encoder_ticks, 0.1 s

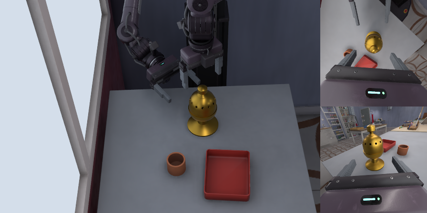R joints -38 -1 10 91 -52 19 156, 319 -97 941, 77 62 -17, 63 -78 0, 110. L joints 99 2 -118 97 -61 6 -146, 394 -37 1068, 0 0 -100, -49 87 0, 102. Torso joints 946. Camera 1510 -74 2175, -67 -6 -74, -1 100 -7
1616,2034,2167,3081,1462,2259,3818,110,3180,2067,704,3151,1349,2117,385,102,946

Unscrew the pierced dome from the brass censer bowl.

1623,2031,2164,3078,1465,2253,3818,110,3172,2063,697,3144,1356,2112,377,102,945
